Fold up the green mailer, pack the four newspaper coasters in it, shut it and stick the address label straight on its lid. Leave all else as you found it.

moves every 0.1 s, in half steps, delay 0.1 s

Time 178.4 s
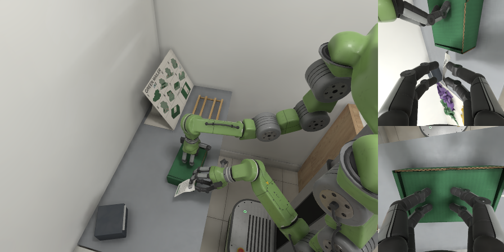C550 R500733398497600500466499406037t518473646i518527646m482525646r482474646e577677399 L504717358419557511551579466013t518516646i518488647m482485647r482515646e597697289

R506526501504500509500
R504518501500500502500t500502500i500497500m500497500r500503500
R502508502499500494500r500503499
R502494502496500491500m500496499
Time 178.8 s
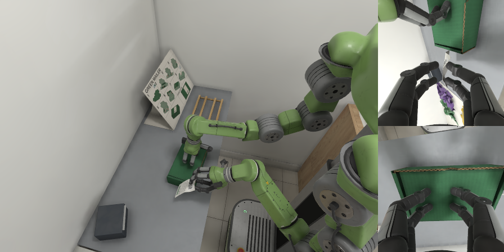C550 R500733398494600502466500406037t518473646i518527646m482525646r482474646e580678398 L504717358419557511551579466013t518516646i518488647m482485647r482515646e597697289

R502482502496500491500t500502500i500496500r500502499
R502482502497500495500t500499501i500502501m500503501r500498501
Rm500504501r500497501
R504496499 L504498499
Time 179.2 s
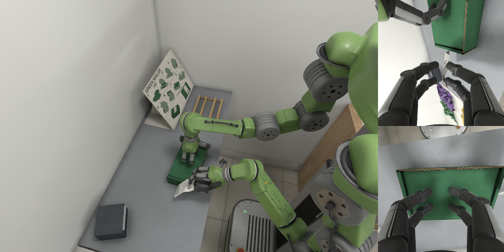C550 R500731398499600500466499406032t518475646i518524646m482523646r482476646e577675399 L503717358419558511551579466013t518516646i518488647m482485647r482515646e597697289

hold
hold
hold
R500502500 L500502500
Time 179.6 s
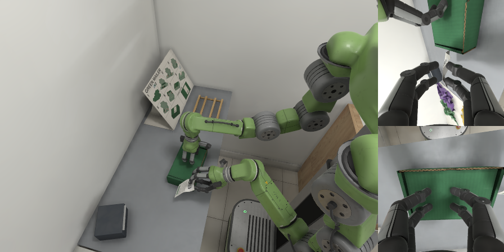C550 R500731398500600500466499406036t518474647i518526647m482526647r482474647e577675399 L503717358419557511551579466013t518516646i518488647m482485647r482515646e597697289

hold
hold
hold
R498478500t500503499i500497499m500497499r500503499 L502486498508510509500
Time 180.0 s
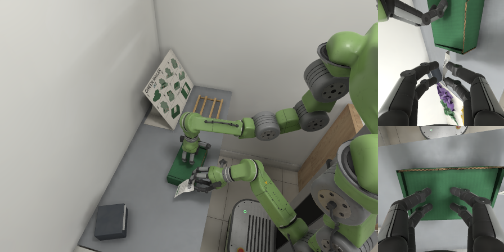C550 R500731398500600500466499406036t518474647i518526647m482526647r482474647e577675399 L503718358419557511551579466013t518516646i518488647m482485647r482515646e597697289

R495458503t500507498i500491498m500491498r500509498 L501474494516520517500
R493452504t500502499i500497499m500497499r500502499 L500470492518520519500
R489456504t500499501i500501501m500501501r500499501 L503476495518514519500
R475456507500500502500t500497501 L501484506518508521500
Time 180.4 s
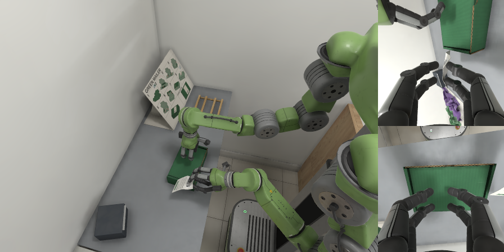C550 R498724399499600500466499406026t518479645i518521645m482521645r482479645e575672399 L503713358416549524541586469013t518516646i518488647m482485647r482515646e603695283

R462454512503500504500 L497492523519504523500
R454458515503500505500m500501500 L493498548518500521500
R452464516501500506500 L495498568520496518500
R467476511501500504500 L503500577519496514500
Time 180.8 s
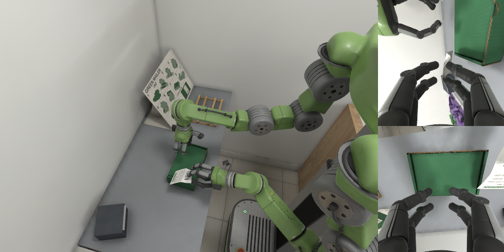C550 R489714401497600501466500406032t518476647i518524647m482524647r482476647e568667400 L501711365410530533525595482013t518516646i518488647m482485647r482515646e603695281

R485486505 L514500581517498511500
L526502589513498505500
R502496500500500502500 L531506594513500503500
L527508582511500502500
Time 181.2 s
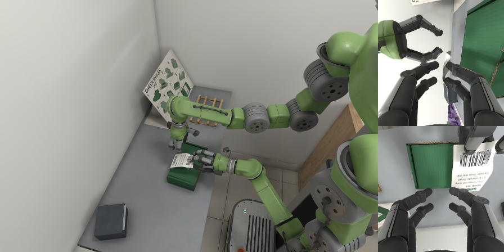C550 R486712402496600501466500406032t518476646i518524647m482524647r482476647e564664400 L504711383408519533518598494013t518516646i518488647m482485647r482515646e593699290

L519512562508500498500
L509516533
L500520510499502496500
L498520498499502494500
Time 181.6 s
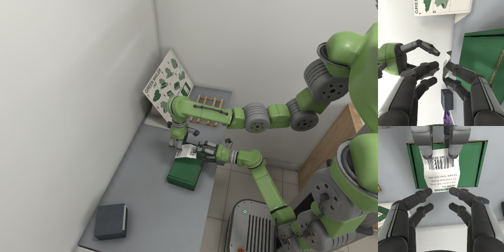C550 R485711403495600501466500406032t518476646i518524647m482524647r482476647e564664400 L507714395408518534518598498013t518516646i518488647m482485647r482515646e588701300

L500516498
L502510500500500498500
L500502500
hold
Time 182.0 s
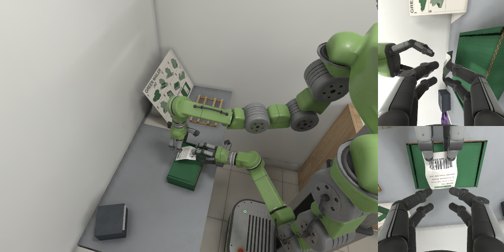C550 R486711402495600501466500406032t518476646i518524647m482524647r482476647e564664400 L507717395408520534521598498013t518516646i518488647m482485647r482515646e588701300

hold
hold
hold
R504498497 L504498499
